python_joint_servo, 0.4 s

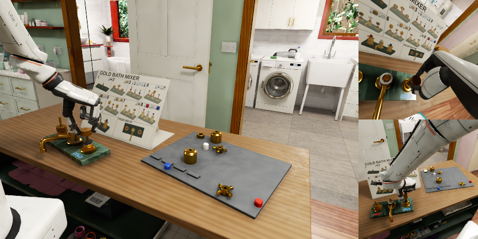R joints -16 14 124 -69 51 100, 567 23 115, 1 0 -100, 57 -82 0, 19, tips 22 37 176, 22 92 178, 9 64 89, -15 61 80, -31 60 72. Torso joints 547. Base. Camera -191 -369 464, 93 6 -36, 8 -100 2
arm.servo_j([-0.281, 0.238, 2.161, -1.201, 0.886, 1.743])
arm.gripper.move(0.019)
arm.move_thumb(0.022, 0.037, 0.176)
arm.move_index(0.022, 0.092, 0.178)
arm.move_middle(0.009, 0.064, 0.089)
arm.move_ring(-0.015, 0.061, 0.080)
arm.move_little(-0.031, 0.060, 0.072)
torso.move(0.547)
base.move(0.000, 0.000, 0.000)

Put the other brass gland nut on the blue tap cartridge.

arm.servo_j([-0.282, 0.259, 2.166, -1.219, 0.870, 1.779])
arm.gripper.move(0.004)
arm.move_thumb(0.023, 0.053, 0.173)
arm.move_index(0.024, 0.076, 0.174)
arm.move_middle(0.009, 0.063, 0.090)
arm.move_ring(-0.015, 0.061, 0.079)
arm.move_little(-0.030, 0.059, 0.072)
